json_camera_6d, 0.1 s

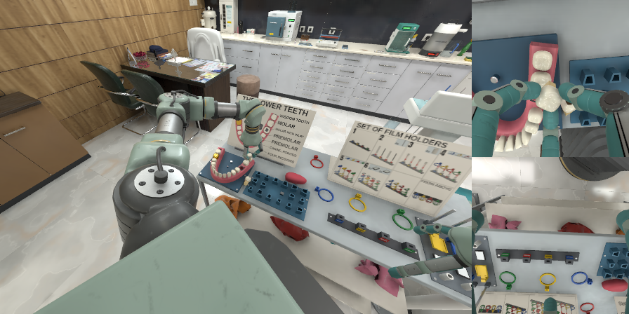R 405 228 322, 0 69 72, -58 -59 56, 142, tips 0 -82 147, 71 41 147, -71 41 147. L 68 -10 769, 1 70 72, 100 3 -3, 22, tips 0 19 146, 17 -10 146, -17 -9 146. Base. Head 54 46. Camera 646, 0 -69 -72
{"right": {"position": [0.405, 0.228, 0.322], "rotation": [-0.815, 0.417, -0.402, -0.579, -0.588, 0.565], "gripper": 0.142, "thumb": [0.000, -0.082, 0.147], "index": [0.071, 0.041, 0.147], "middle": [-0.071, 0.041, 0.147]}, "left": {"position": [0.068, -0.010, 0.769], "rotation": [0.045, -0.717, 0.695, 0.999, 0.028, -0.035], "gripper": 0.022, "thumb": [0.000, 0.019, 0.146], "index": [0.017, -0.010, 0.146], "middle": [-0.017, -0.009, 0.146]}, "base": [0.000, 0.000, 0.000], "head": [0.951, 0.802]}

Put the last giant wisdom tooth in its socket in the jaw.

{"right": {"position": [0.405, 0.228, 0.322], "rotation": [-0.815, 0.417, -0.402, -0.579, -0.588, 0.565], "gripper": 0.142, "thumb": [0.000, -0.082, 0.147], "index": [0.071, 0.041, 0.147], "middle": [-0.071, 0.041, 0.147]}, "left": {"position": [0.005, -0.041, 0.799], "rotation": [0.343, -0.680, 0.648, 0.939, 0.245, -0.240], "gripper": 0.008, "thumb": [0.000, 0.009, 0.142], "index": [0.003, -0.003, 0.139], "middle": [-0.003, -0.002, 0.139]}, "base": [0.000, 0.000, 0.000], "head": [0.950, 0.802]}
